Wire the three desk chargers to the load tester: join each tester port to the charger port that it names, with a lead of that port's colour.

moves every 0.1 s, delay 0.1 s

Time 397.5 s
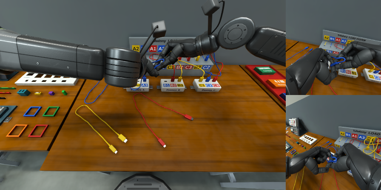C550 R516559334432568475470504595000t515535625i516556627m506543574r490540566l478539560e616535271 L514565334564571529541500409000t516464606i519445608m506455563r490457556l478458551e416521289 E500536

Rt501517495i503483494 Lt502493497i501507496
Rm500500497r500500497l501500497 Lt502497498i501502497m500500502r500501502l500501501
Rt501516495m500500497r500500497l501501497 Lt501505500i499494499m500500504r500501503l501502505
Rm500500497 Lt501510501i499488500m500502508r500502508l501501506
Rm500500497r500500497l500500498 Lt501511502i499488501m500501509r500502507l501502507
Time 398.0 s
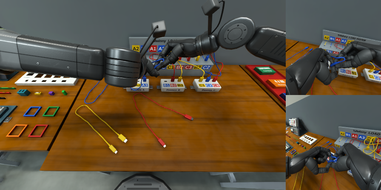C550 R516559334432568475470504595000t514537625i516556627m506543569r490540561l479540555e616535271 L514565334564571529541500409002t517466606i518442607m506456566r490458558l478460553e416521289 E500536

Ri503483494m500500497r500501497l500500498 Lt501510502i499489501
Lt501507500i499493500r500501503
Rm500500497r500501498l500501498 Ll500500501
L498499498t500499499m500500501
L494496496t500497500i499500500
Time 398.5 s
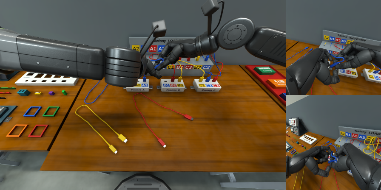C550 R516559334432569475469504595000t513537625i518555627m506544565r490541558l479540552e616535271 L514565334564571529541500409020t517478607i517428608m506457574r490460566l479461559e416521289 E500536

Rm500501498r499501499l500501499 L488493494t500497500i500501500
L483493492i500502500
L480497490i500502500e481498490
Rr500502499 L481501491i500502500
L485503493i500502500
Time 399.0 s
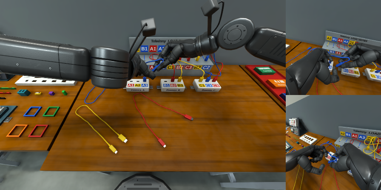C550 R516559334432569475469504595000t512537625i518555627m506545563r490542557l478541551e616535272 L508564331564571529541500409016t517474607i517430608m506457574r490460566l479461559e411520286 E500536

L491504495
hold
hold
hold
hold
